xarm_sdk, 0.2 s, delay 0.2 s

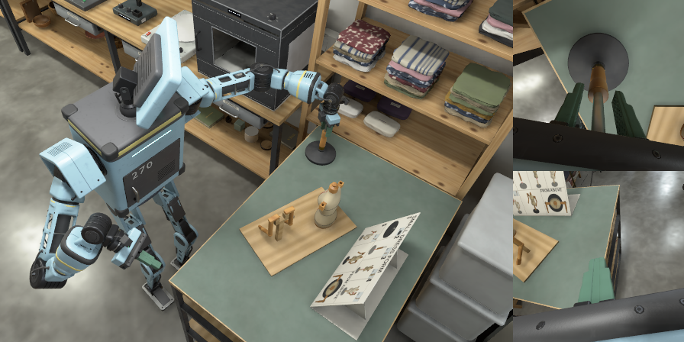R 425 -260 304, 74 34 -58, 41 -91 0, 0. L 390 696 156, 0 0 -100, 88 -48 0, 39. Base. Camera 1035 -536 1534, -40 48 -78, 74 67 3
right.set_servo_cartesian([424.9, -260.3, 304.1, -179.9, -54.4, 24.2])
right.set_gripper_position(0)
left.set_servo_cartesian([390.1, 696.0, 156.2, 179.9, -0.1, 61.4])
left.set_gripper_position(305)
base.move(0.0, 0.0, 0.0)

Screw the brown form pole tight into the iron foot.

right.set_servo_cartesian([425.0, -260.3, 304.0, -179.9, -54.4, 24.2])
right.set_gripper_position(1)
left.set_servo_cartesian([390.7, 695.6, 153.5, 179.9, -0.1, 112.5])
base.move(0.0, 0.1, 0.0)
